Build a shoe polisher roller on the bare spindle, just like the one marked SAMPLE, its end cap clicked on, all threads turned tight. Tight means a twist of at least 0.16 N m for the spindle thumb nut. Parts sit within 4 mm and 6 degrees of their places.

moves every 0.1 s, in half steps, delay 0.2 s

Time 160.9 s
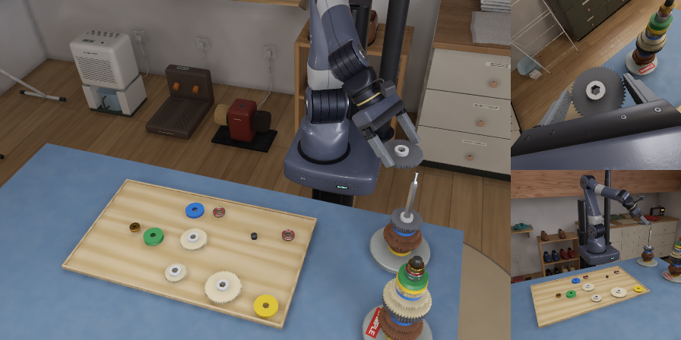C543 R575677445550571451430500429092e539614556

R506558491
R500562498
R498568502
R498584502
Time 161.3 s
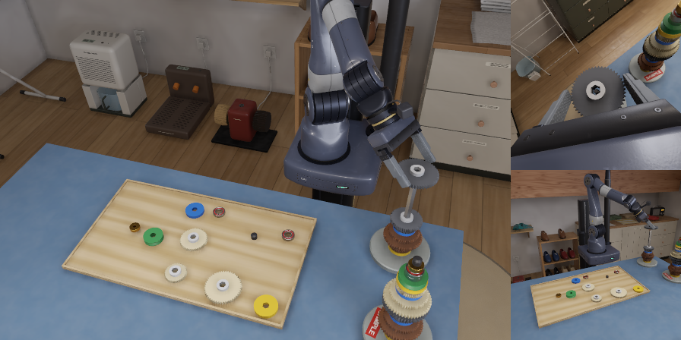C543 R581687439551571451430500429092e539613545

R498602500
R498604500
R498588500
R498562500
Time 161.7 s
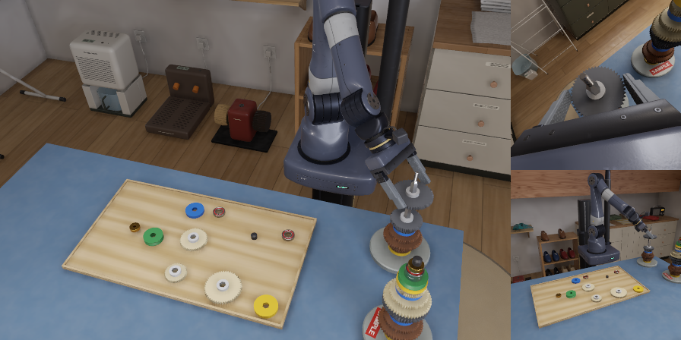C543 R582705440551571451430500428092e541612534

R498534500
R498516500
R498508500
hold
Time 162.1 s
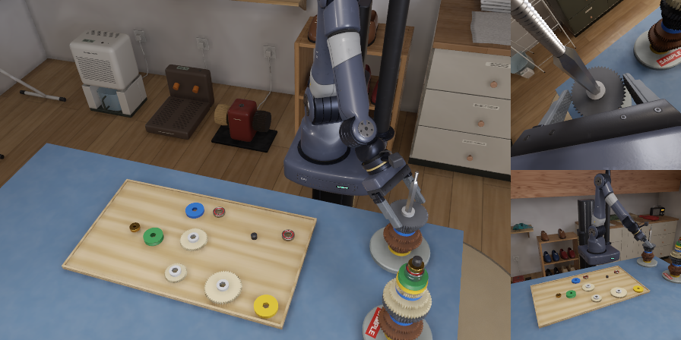C543 R581718439551571451430500429092e543613522

hold
R498506500500500502513
hold
hold
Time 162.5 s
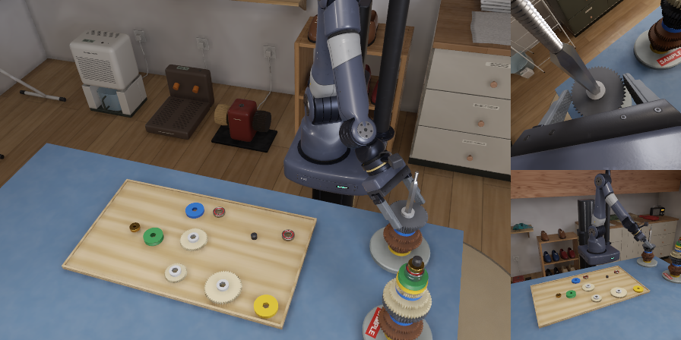C543 R581719439551570451430500429092e543613522

hold
R488488512
R466464535
R437454546
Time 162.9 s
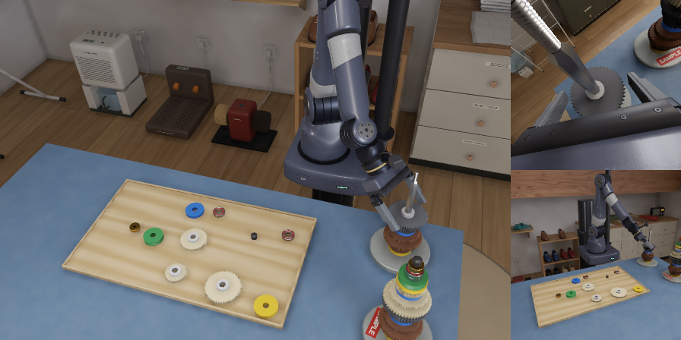C543 R581719439550571451430500429105e543614522

R414458540500502500500
R399484514500506500497
R386516486500508500500
R380536466502508500500
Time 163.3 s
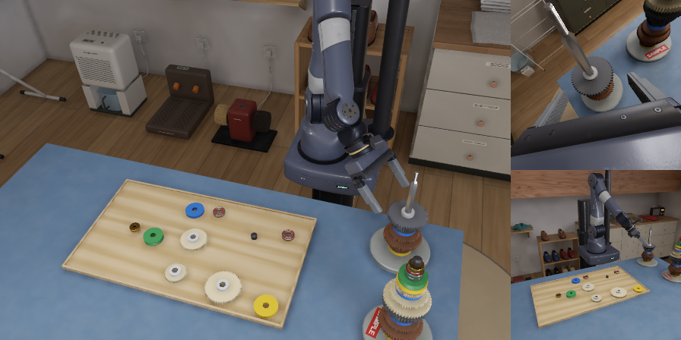C543 R569710447550571450430500429105e541612539

R381540460500508502500
R381542460500510502500
R381542460500510502500
R379542461500510500500
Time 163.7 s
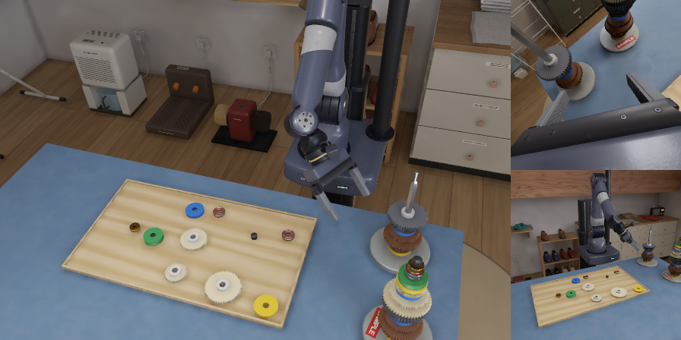C543 R544714442548570447426500433102e537613527

R379542461500510500500
R381540460500510502500
R381540460500510502500
R380540463500508502500
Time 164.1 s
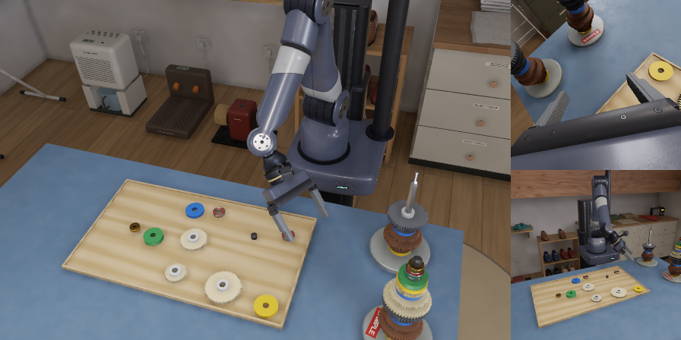C543 R519723434544570444421501438102e523618511

R379540461500510500500
R384538462498510500500
R382540462498510502500
R392536466500508502500
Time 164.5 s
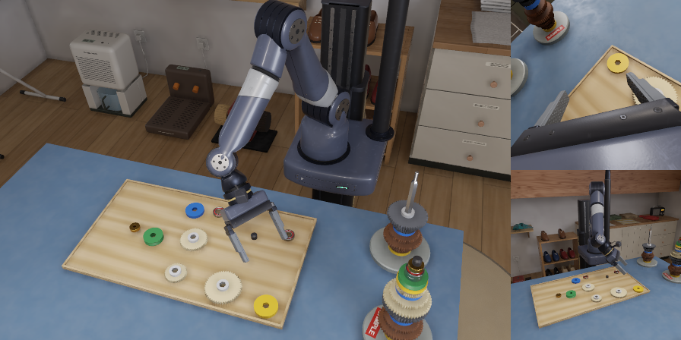C543 R493731425540571442417501444102e507627500

R416528472500508500500
R446518481
R479510494
hold
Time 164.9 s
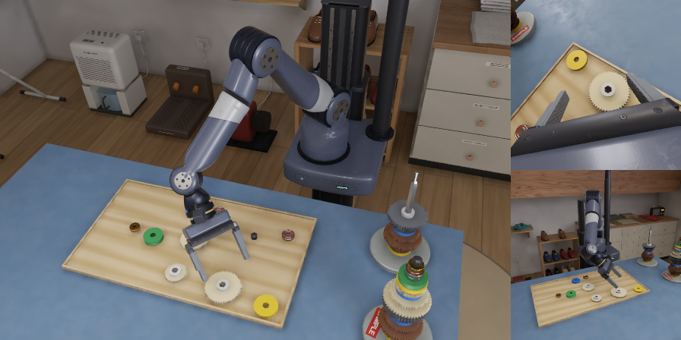C543 R470738418537571440414501448102e493638494

R502500502
hold
hold
hold
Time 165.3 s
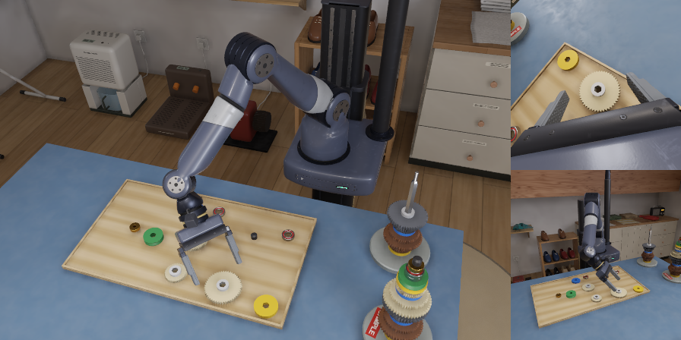C543 R467739417536571439414500449102e492640493

R502500502
hold
R502500502
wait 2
R507524493
R514546485500500502500
R512554488
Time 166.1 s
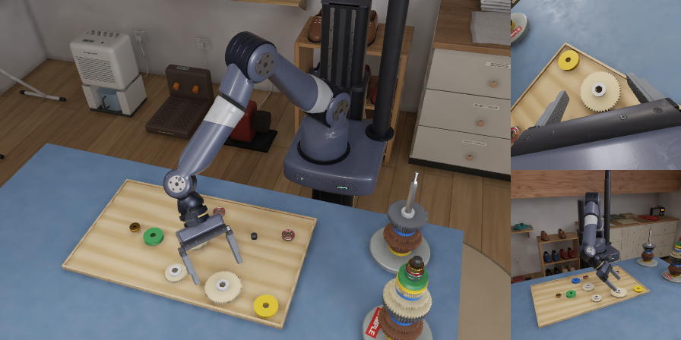C543 R467739417536571439414500449102e492640493

R505548495
R502536500
R500520500
R500508500
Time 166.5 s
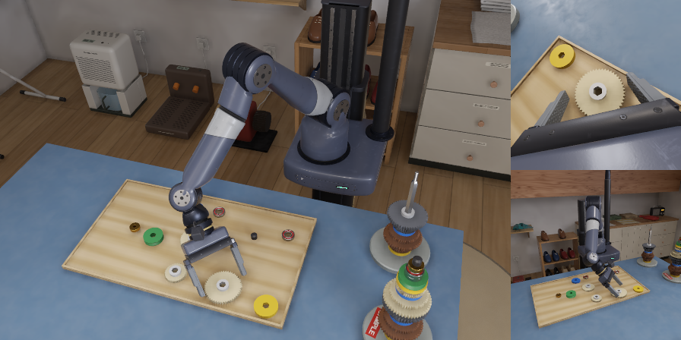C543 R469749414536571439414500449102e490645488

hold
hold
R500506500498500502460
R500504502498500502460
R500506502500502502460
